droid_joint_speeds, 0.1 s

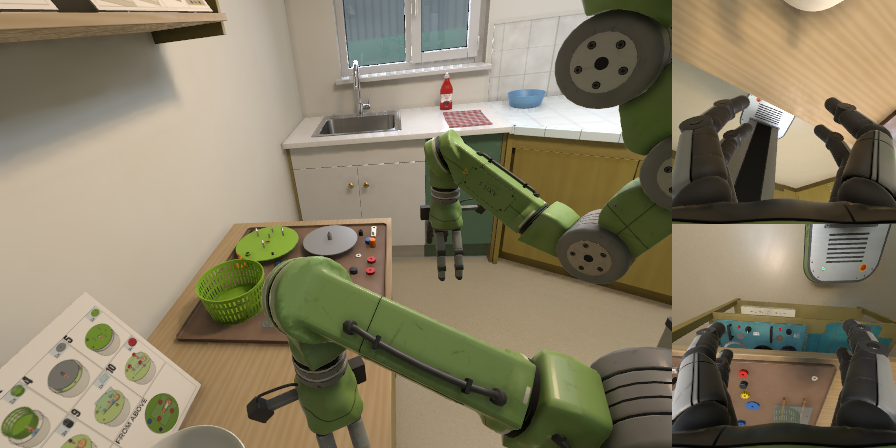R joints 48 -43 57 102 113 156 -25, 251 -385 137, 0 0 -100, 0 100 0, 126, tips 18 -74 147, 18 74 147, -18 74 147, -18 -74 147. L joints -19 -12 70 52 124 143 -104, 483 54 163, 0 -1 -100, 39 -92 0, 84, tips 18 53 147, 18 -47 147, -18 -47 147, -18 47 147. Torso joints 830. Base. Camera 417 324 647, 9 -87 -49, -99 -4 -12

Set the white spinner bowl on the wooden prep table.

[0.01, -0.01, 0.00, 0.01, 0.00, 0.00, -0.01, 0.00, 0.000, 0.000, 0.000, 0.000, 0.000, 0.000, 0.000, 0.000, 0.000, 0.000, 0.000, 0.000, 0.40, 0.74, -0.53, -0.26, 0.14, -0.16, 0.56, 0.47, 0.000, -0.021, 0.000, 0.000, 0.033, 0.000, 0.000, 0.033, 0.000, 0.000, -0.043, 0.000, 0.000, 0.000, 0.000, 0.00]
